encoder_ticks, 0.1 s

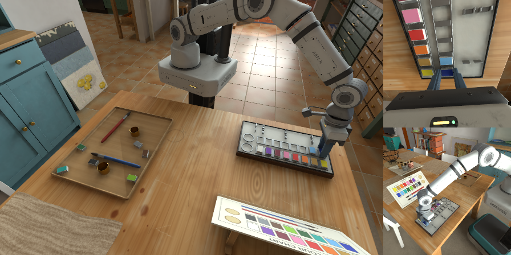R joints -75 59 66 -1 47 -29, 253 693 44, 5 14 -99, -97 -23 -8, 29. Torso joints 454. Camera 866 519 574, -62 -36 -70, -52 86 1
1199,2718,2794,2038,2586,1724,29,454

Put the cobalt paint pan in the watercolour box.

1199,2738,2754,2040,2640,1723,27,454
